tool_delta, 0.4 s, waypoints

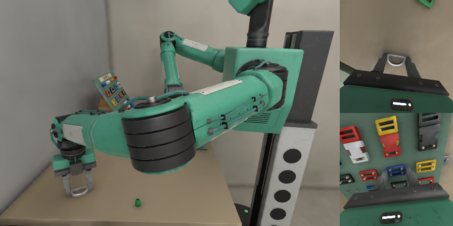R 24 429 931, 0 100 0, -1 0 -100, 48. L -275 440 532, 0 100 0, 88 0 48, 49. Base. Camera 453, 1 33 95, 100 -2 0

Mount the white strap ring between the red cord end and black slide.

R500500501500500500510 L502502484500500500490 B500500500
